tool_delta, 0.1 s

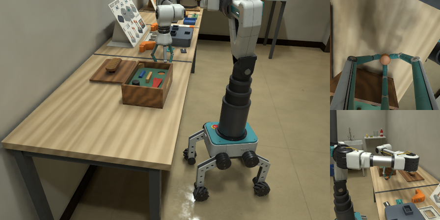R 1 609 1312, 0 100 0, 93 0 -36, 27, tips 0 -20 199, 18 10 199, -17 10 199. Base. Camera 633, 1 55 83, 100 -2 0

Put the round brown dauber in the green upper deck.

R500500500500500500486t500510497i486491495m514492495 B500500500
